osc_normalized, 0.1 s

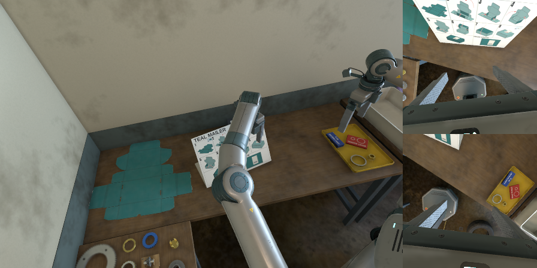R 418 -456 423, 0 0 -100, 0 -100 0, 128. L 651 -106 323, 0 0 -100, 0 -100 0, 128. Base. Camera 180 383 1101, 62 -34 -71, -58 -81 -11

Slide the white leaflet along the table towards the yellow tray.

[0.000, 0.000, 0.000, 0.000, 0.000, 0.000, -1.00, 0.002, -0.001, -0.002, 0.000, 0.000, 0.000, -1.00, 0.130, 0.141, -0.071]
